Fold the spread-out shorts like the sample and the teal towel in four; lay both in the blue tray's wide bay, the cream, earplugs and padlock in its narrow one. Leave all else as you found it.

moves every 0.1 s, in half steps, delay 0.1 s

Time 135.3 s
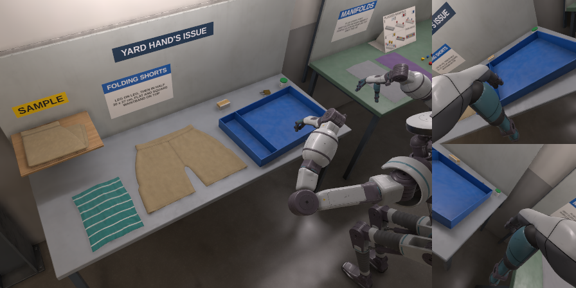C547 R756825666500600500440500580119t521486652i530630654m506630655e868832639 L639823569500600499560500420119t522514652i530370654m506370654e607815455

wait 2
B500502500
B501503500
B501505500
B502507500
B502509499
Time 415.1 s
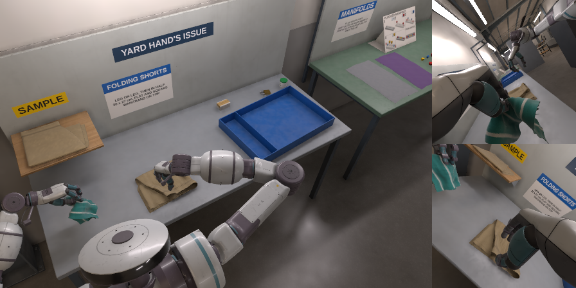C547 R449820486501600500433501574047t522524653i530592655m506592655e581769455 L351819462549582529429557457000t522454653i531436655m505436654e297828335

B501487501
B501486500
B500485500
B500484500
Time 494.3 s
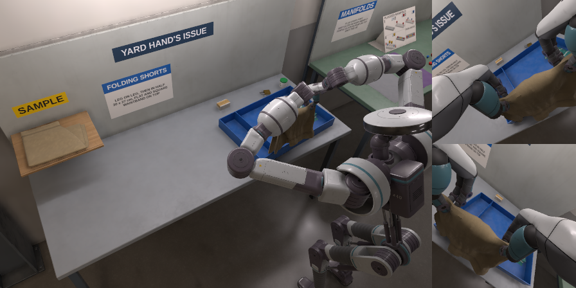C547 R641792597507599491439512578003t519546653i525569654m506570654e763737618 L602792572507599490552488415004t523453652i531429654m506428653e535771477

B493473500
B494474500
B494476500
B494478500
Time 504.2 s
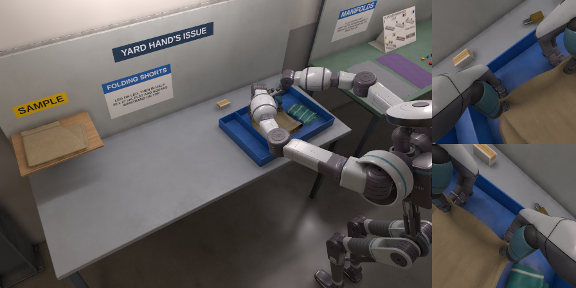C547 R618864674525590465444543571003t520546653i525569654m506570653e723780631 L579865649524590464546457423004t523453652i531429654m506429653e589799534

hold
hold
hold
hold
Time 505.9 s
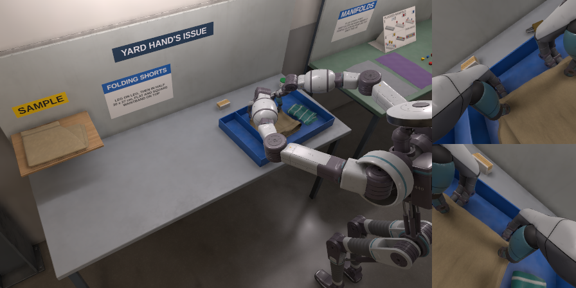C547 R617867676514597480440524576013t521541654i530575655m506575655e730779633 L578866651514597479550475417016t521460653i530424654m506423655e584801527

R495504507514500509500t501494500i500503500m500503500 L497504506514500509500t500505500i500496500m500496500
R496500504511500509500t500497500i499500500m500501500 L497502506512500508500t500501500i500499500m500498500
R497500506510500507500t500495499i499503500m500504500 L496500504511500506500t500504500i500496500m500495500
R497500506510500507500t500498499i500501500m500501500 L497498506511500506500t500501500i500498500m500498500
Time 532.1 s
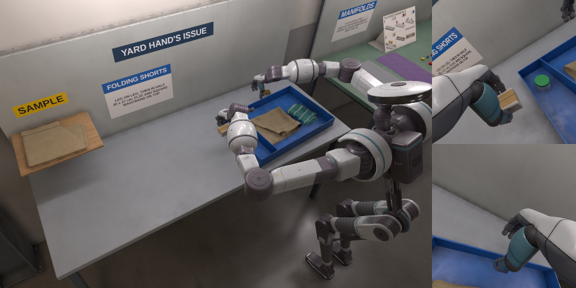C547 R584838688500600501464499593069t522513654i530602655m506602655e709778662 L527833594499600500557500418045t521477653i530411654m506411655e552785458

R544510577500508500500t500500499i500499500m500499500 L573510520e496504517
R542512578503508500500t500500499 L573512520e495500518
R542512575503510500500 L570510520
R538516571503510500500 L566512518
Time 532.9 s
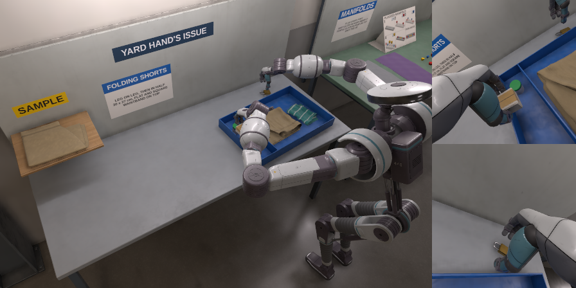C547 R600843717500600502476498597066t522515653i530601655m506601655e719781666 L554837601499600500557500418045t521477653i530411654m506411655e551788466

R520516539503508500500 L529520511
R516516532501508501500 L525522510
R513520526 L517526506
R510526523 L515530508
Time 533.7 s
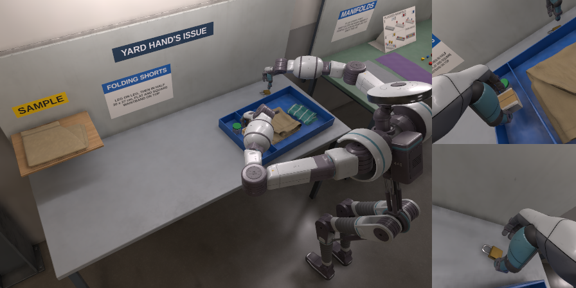C547 R606852730499600502482498598066t522515653i530601655m506601655e720785666 L563847605500600500557500418045t521477653i530411654m506411655e550794471

R504530507 L501528499
R501528501 L500524500
R501528499 L500526500
R500524500 L500524500
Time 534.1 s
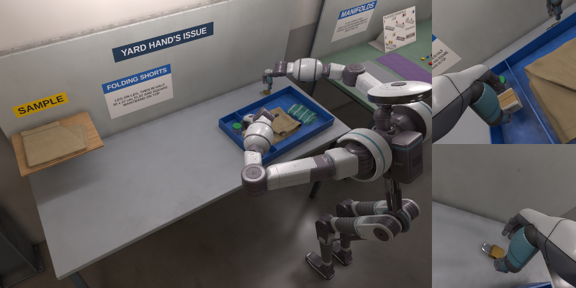C547 R607858731499600503482497598066t522515653i530601655m506601655e720788665 L563853605500600500557500418045t521477653i530411654m506411655e551795471

R500522500 L499522499
R500522500 L500522500
R500520500 L500520500
R500518500 L500518500
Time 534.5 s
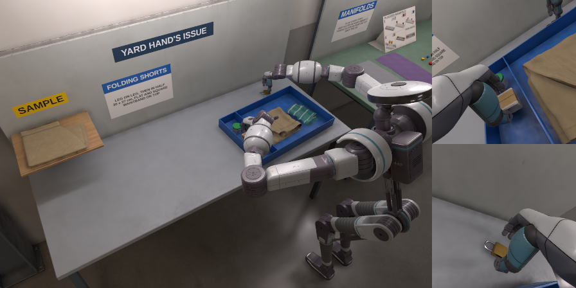C547 R607863731499600503482497598066t522515653i530601655m506601655e720791665 L563858605500600500557500418045t521477653i530411654m506411655e551797471

R500518500 L500516500
R500516500 L500516500
R500514500 L500516500
R500512500 L500514500
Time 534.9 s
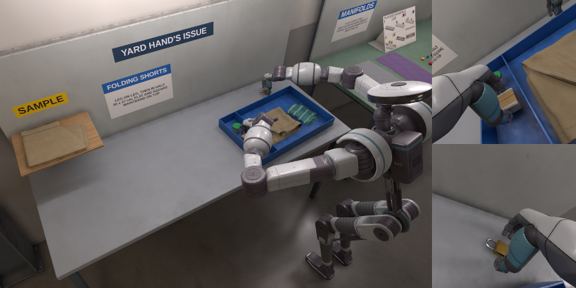C547 R607866731499600503482497598066t522515653i530601655m506601655e719792664 L563861605500600500557500418045t521477653i530411654m506411655e551798471

R500508500 L500508500
R500504500
hold
L500500500
hold
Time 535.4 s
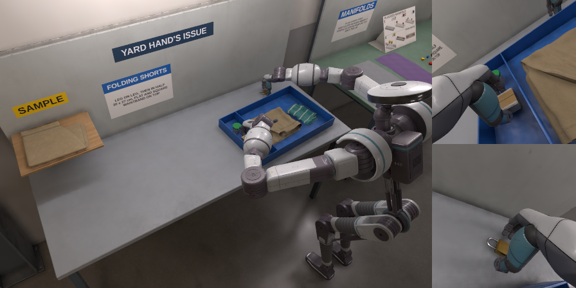C547 R607868731499600503482497598066t522515653i530601655m506601655e719793664 L563863605500600500557500418045t521477653i530411654m506411655e551799471

L500502500
L500504500
L500508500
L500510500
L500510500
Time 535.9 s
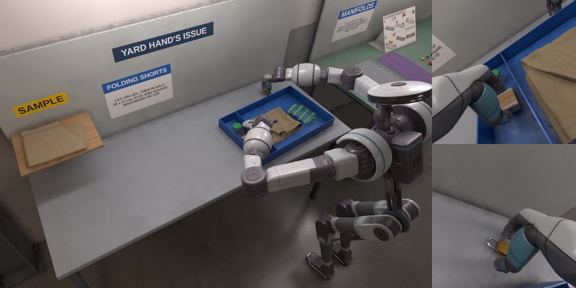C547 R607868731499600503482497598066t522515653i530601655m506601655e719793664 L563865605500600500557500418045t521477653i530411654m506411655e551799471

L500508500
L500508500
L500510500
L501510499
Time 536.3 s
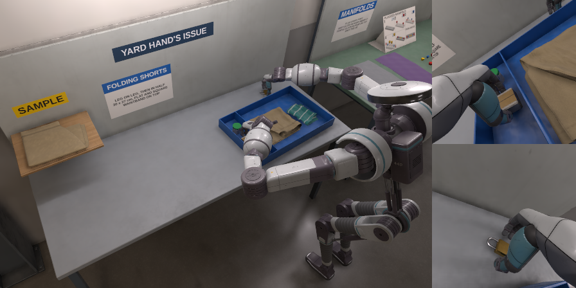C547 R607868731499600503482497598066t522515653i530601655m506601655e719793664 L563866605500600500557500418045t521477653i530411654m506411655e552800471

L501510499
L500500500
hold
hold
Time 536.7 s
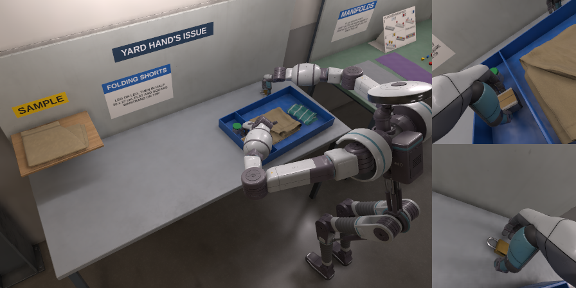C547 R607868731499600503482497598066t522515653i530601655m506601655e719793664 L563867605500600500557500418045t521477653i530411654m506411655e552800471

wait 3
Lt501494499i500503500m500503499
Lt500498500i500501500m500501500
Lt500501500i500499500m500499500
hold
Lt500501500i500499500m500499500
Lt500501500i500499500m500499500
Lt500503500i500497500m500497500
Lt500507500i500493500m500492500
Lt500508500i500490500m500489500
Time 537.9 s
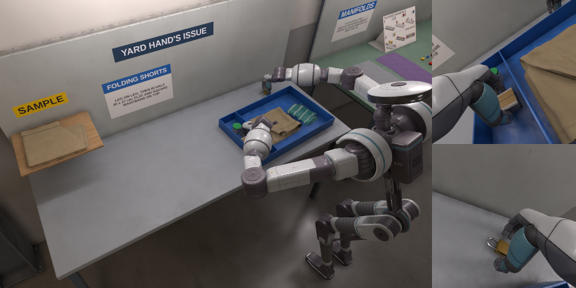C547 R607868731499600503482497598066t522515653i530601655m506601655e719793664 L563867605500600500557500418050t521480653i530409654m506409655e552800471

Lt501505500
Lt501501500i500495500
hold
hold
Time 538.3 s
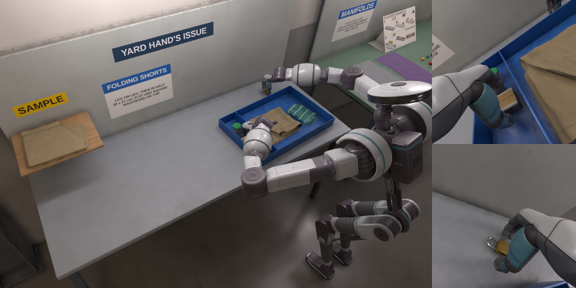C547 R607868731499600503482497598066t522515653i530601655m506601655e719793664 L563867605500600500557500418067t521486653i530399654m506398655e552800471

hold
R500502500
R500504500
R500508500
R499508501
R499510501
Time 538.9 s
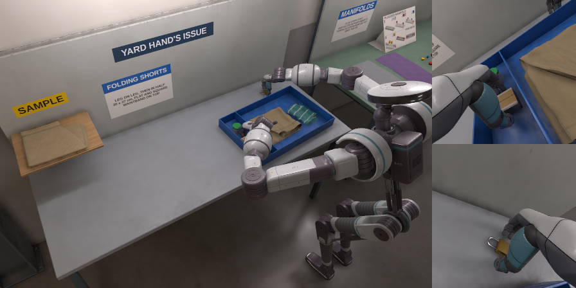C547 R607869731499600503482497598066t522515653i530601655m506601655e719794664 L563867605500600500557500418067t521486653i530399654m506398655e552800471

R500508500
R500510500
R500508500
R500508500
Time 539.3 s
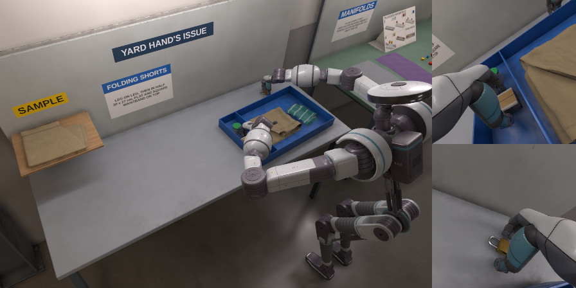C547 R607871731499600503482497598066t522515653i530601655m506601655e718794664 L563867605500600500557500418067t521486653i530399654m506398655e552800471

R500500500t500500501
hold
hold
hold
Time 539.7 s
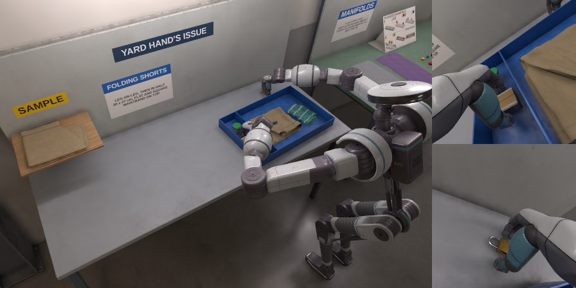C547 R607870731499600502482498598066t521514653i530601655m506601655e718794664 L563867605500600500557500418067t521486653i530399654m506398655e552800471

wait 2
Rt500502500i500497500m500497500
Rt500505500i500495500m500495500
Rm500495500
Ri500495500m500494500
Rt500504500i500495500m500494500
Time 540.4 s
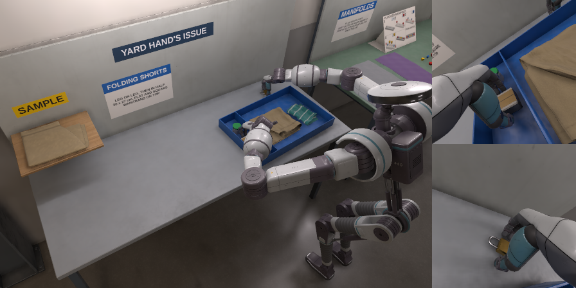C547 R607870731499600502482498598059t522517654i530597655m506597655e718794664 L563867605500600500557500418067t521486653i530399654m506398655e552800471

Rt500504500i500495500m500494500
Rt500505500i500495500m500494500
Rt500505500i500495500m500494500
Rt500505500i500495500m500494500
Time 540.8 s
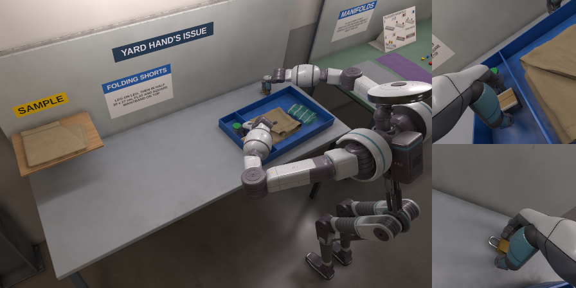C547 R607870731499600502482498598050t522520654i530591655m506590655e718794664 L563867605500600500557500418067t521486653i530399654m506398655e552800471

Rt500506500i500495500m500499500
Rt500506499i500495500
Rt500506499i500495500
Rt500506500i499500500
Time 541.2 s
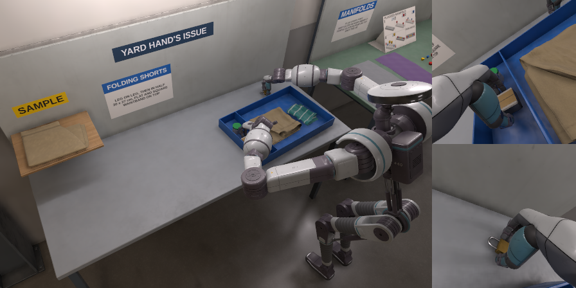C547 R607870731499600502482497598040t522526654i530585655m506587655e718794664 L563867605500600500557500418067t521486653i530399654m506398655e552800471

Rt500505499i500497499m500497499
Rt501510498i500494498m500495498
Rt501514497i500489497m500494498
hold
Rt501514497
hold
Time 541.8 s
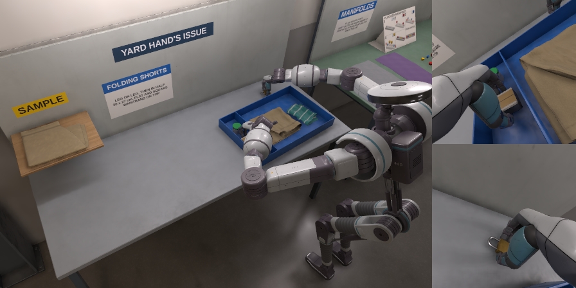C547 R607871731499600502482498598035t521528653i530584654m506584654e718794664 L563867605500600500557500418067t521486653i530399654m506398655e552800471

hold
R500496500 L500494500
R500492500 L500486500
R500486500 L500480500
R500482500 L500478500
R500480500 L501478499
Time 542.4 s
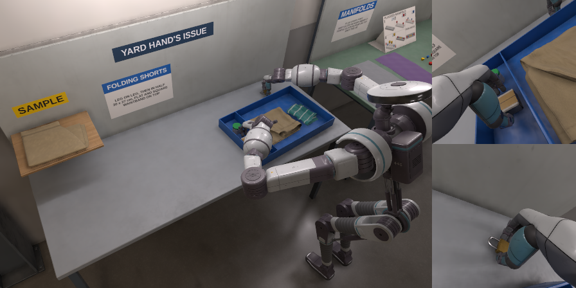C547 R607870731499600503482497598035t521529653i530584654m506584654e718794664 L563865605500600500557500418067t521486653i530399654m506398655e552800471

R500478500 L500476500
R500476500 L500474500
R500474500 L500470500
R500472500 L500468500
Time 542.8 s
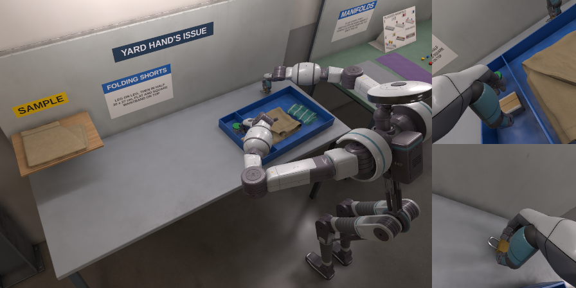C547 R607866731499600503482497598035t521529653i530584654m506584654e719792664 L563860605500600500557500418067t522486653i530399654m506398655e551798471

R500468497 L500466500
R500462497501498499500 L500464497
R500458494 L497458494
R500450492500498500500 L493452493
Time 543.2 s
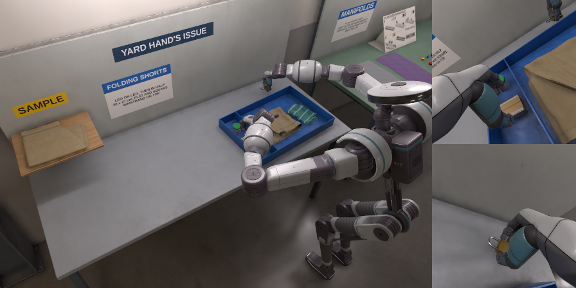C547 R607860731499600503482497598035t521529653i530584654m506584654e720789665 L563853605500600500557500418067t522486653i530399654m506398655e551796471

R499442487499498499500 L495450491e498474491
R501440486499496499500 L493454490
R499442482 L491454487t500501500i500499500
R501450480500498500500 L489462483
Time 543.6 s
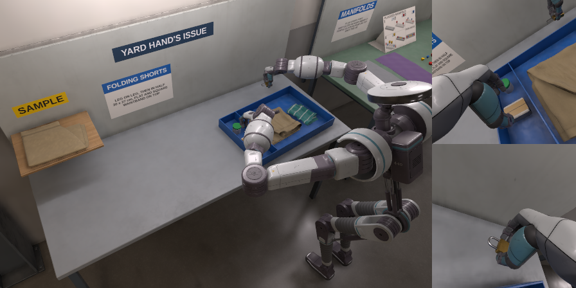C547 R607849729500600503480497598035t521529653i530584654m506584654e722784666 L562844604499600500557500418067t522486653i530399654m506398655e551792469

R498458477500498500500 L488466478
R498470474500496500500 L484472471t500502500i500498500m500498500
R496480469500494500500 L479472462500498500500t500501500i500499500
R496488460499494499500 L474472451t500503500i500497500m500497500
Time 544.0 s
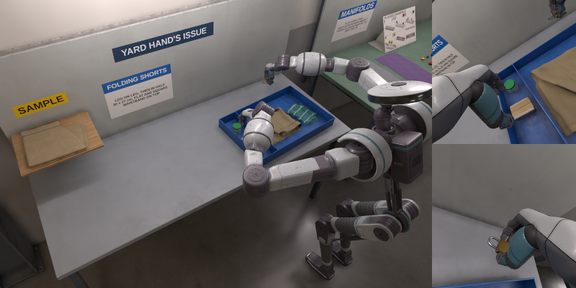C547 R606841725500600503478497597035t521529653i530584654m506584654e724779667 L560837599499600500557500418068t521487653i530397654m506398655e551789464

R494488449499494499500 L471474442t500501500i500499500m500499500
R491488435 L467474435t500503500i500497500m500497500
R488488424500494500500 L465476429500498500500t500501500i500499500m500499500
R484490414500494500500 L462478423t500504500i500496500m500496500
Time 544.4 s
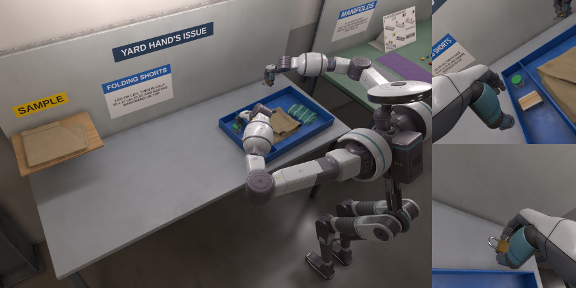C547 R605839715500600503474497597035t521529653i530584654m506584654e726778667 L554832589499600500558501418073t521489653i530395655m506395655e554785452

R483490407500494500500 L459480420t500501500i500499500m500499500
R480490399499494499500 L461482419499498499500t500504500i500496500m500496500
R479490394499492499500 L464482422t500502500i500499500m500499500
R479492392497492500500 L466484425t500504500i500496500m500496500
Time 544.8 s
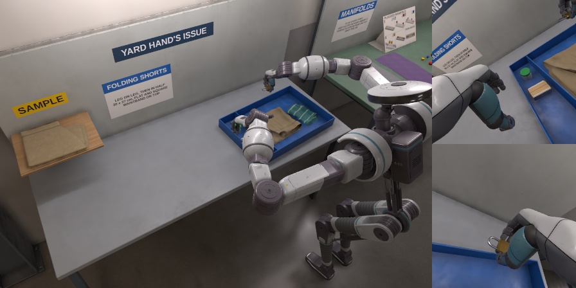C547 R602837697500600504470496595035t521529653i530584654m506584654e726777667 L546828573499600500559500419078t521491653i530392655m506392655e560779436

R479494389497494500500 L468486429500498500500t500501500i500499500m500499500
R478496387499494499500 L472488434t500504500i500496500m500496500
R476496389499494499500 L474490437t500502500i500499500m500499500
R477498393499494499500 L473490435t500504500i500497500m500497500e538480446
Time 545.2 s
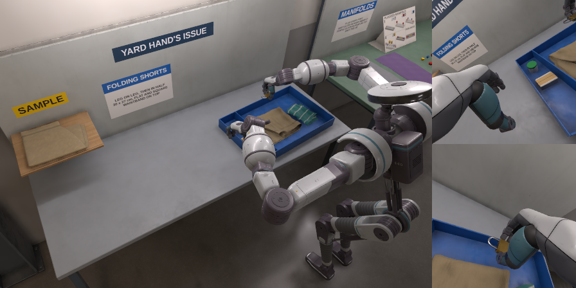C547 R598836675499600503466497594035t521529653i530584654m506584654e721776666 L540825559500600500560500420084t521494653i530389655m506389655e568774423

R479496397500494500500 L472490434t500502500m500499500e539486448
R483498404500492500500 L472490434t500503500i500497500m500497500
R484498409499492499500 L474490434
R485502410499494499500 L474492434t500503500i499497500m500497500
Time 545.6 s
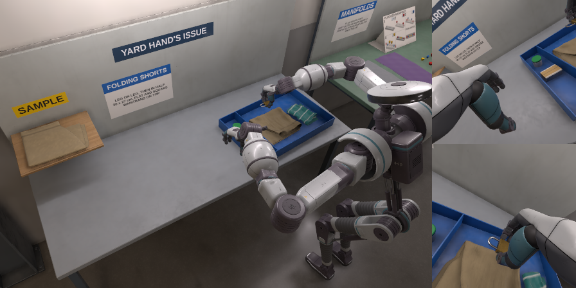C547 R593835654499600504462496592035t521529653i530584654m506584654e714776664 L535823546500600500560500420090t521497653i530386655m506387655e576770413

R484502409499494499500 L476492435t500502500
R485502410500494500500 L476494438t500503500i500497500m500497500
R485502407499492499500 L480494443
R485502407500492500500 L482494448t500502500i500498500m500497500
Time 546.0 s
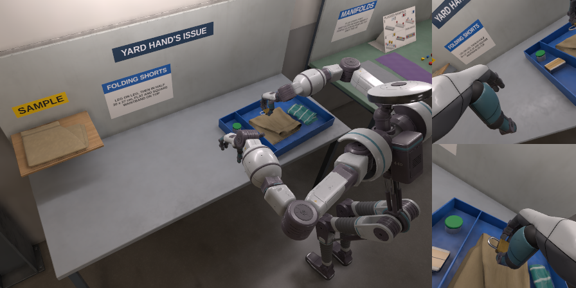C547 R591836636499600503458497590035t521529653i530584654m506584654e706776661 L530821533500600500560500420096t521501653i530383655m506384655e584766404

R487504409500494500500 L482496454t500502500i500498500
R487504412500494500500 L485496463t500502500i500498500m500498500
R487506415499494499500 L488498470t500502500i500498500m500498500
R486506420499494499500 L494498479
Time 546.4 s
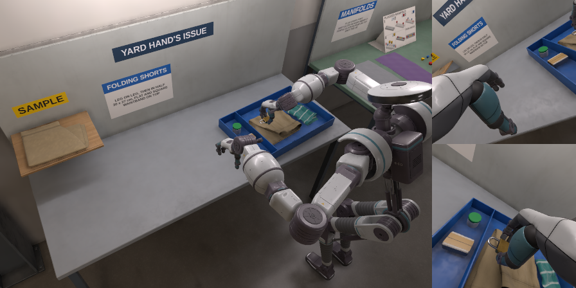C547 R588837618499600503453497588035t521529653i530584654m506584654e697777656 L527820524500600500560500420102t521503653i530381655m506381655e590764399

R486508423497492500500 L496498487i500499500
R489508429 L497498494
R490508436500494500500
R490508442500494500500
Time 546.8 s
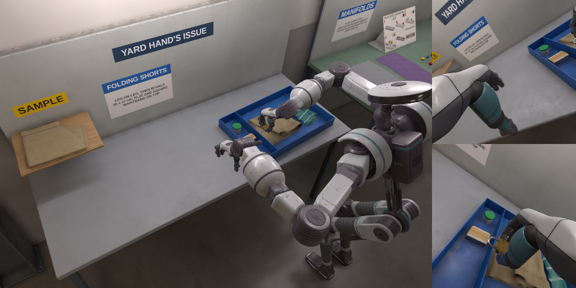C547 R585839603499600502449498586035t521529653i530584654m506584654e688778651 L526820521500600500560500420105t521505653i530379655m506380655e592763397

R488508449500492500500
R490510457500494500500
R490510466500494500500
R491514473
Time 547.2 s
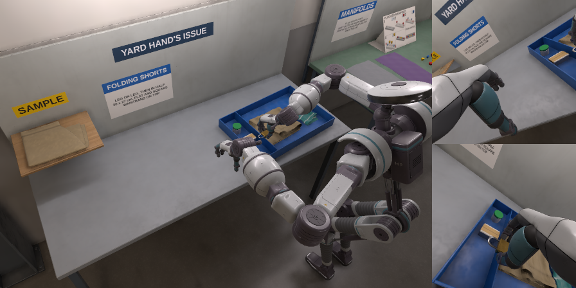C547 R583840592499600503446497584035t521529653i530584654m506584654e682779646 L526820521500600499560499420105t521505653i530379655m506380655e592763397

R491520476
R492528477t502514498
R492532480e486526488
R492532486
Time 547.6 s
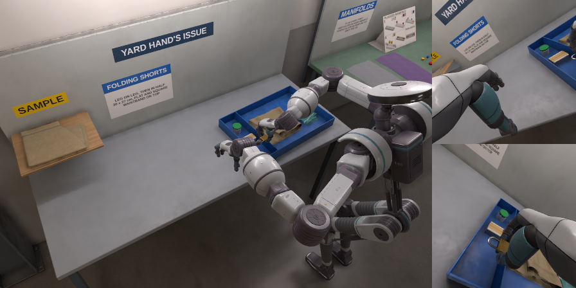C547 R581845587499600503444497583035t521528653i530584654m506584654e678781643 L526820521500600499560499420105t521505653i530379655m506380655e591763397

R495534488
R497532494
R500532497
R500528500
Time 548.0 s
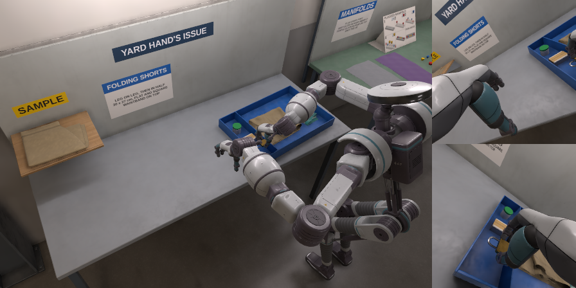C547 R580852584499600503444497583035t522528653i530584654m506584654e676786642 L526820521500600500560500420105t521505653i530379655m506380655e592763397

R501526499
R501526499
R500526500
R500524500
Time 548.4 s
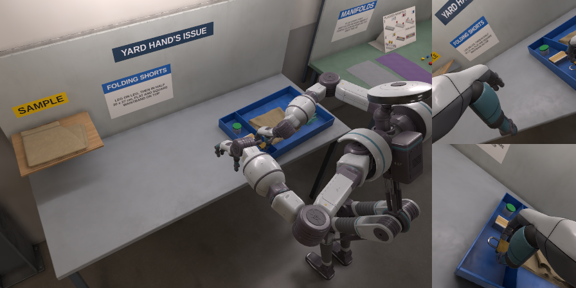C547 R580857584499600503444497583035t522529653i530584654m506584654e676789641 L526820521500600500560500420105t521505653i530379655m506380655e592763397

R500522500
R500522500
R500522500
R500522500
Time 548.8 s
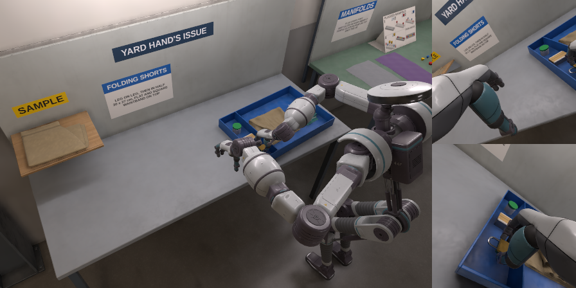C547 R580862584499600503444497583035t522529653i530584654m506584654e676791641 L526820521500600500560499420105t521505653i530379655m506380655e592763397

R500518500
R500510500
hold
hold
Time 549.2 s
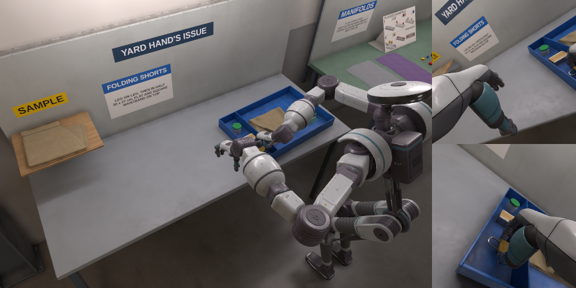C547 R580866584499600503444497583035t522529653i530584654m506584654e676793640 L526820521500600500560499420105t521505653i530379655m506380655e592763397

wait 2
R500502500
R501504501
R501506501
R500506500
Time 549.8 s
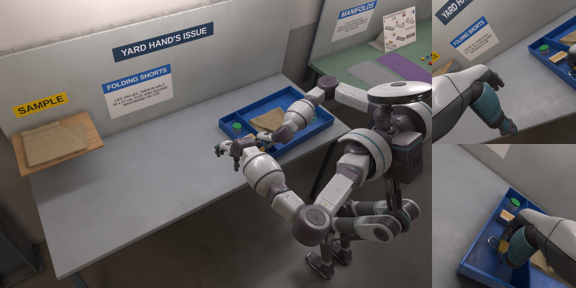C547 R580867584499600503444497583035t522529653i530584654m506584654e676794640 L526820521500600500560499420105t521505653i530379655m506380655e592763397

R500506500
R500506500
R500506500
R500506500
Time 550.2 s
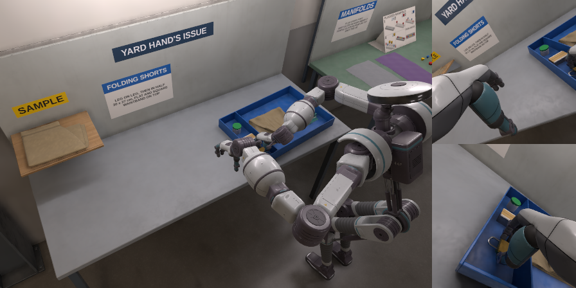C547 R580868584499600503444497583035t522529653i530584654m506584654e676794640 L526820521500600500560500420105t521505653i530379655m506380655e592763397

R500506500499500501500
R500506500
R500506500
R500498500
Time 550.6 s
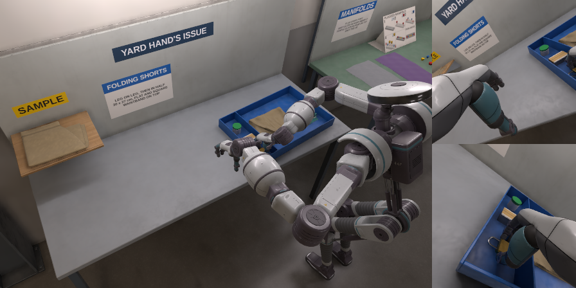C547 R580870584499600502444498583035t522529653i530584654m506584654e676795640 L526820521500600500560500420105t521505653i530379655m506380655e592763397

hold
hold
R500500500
hold
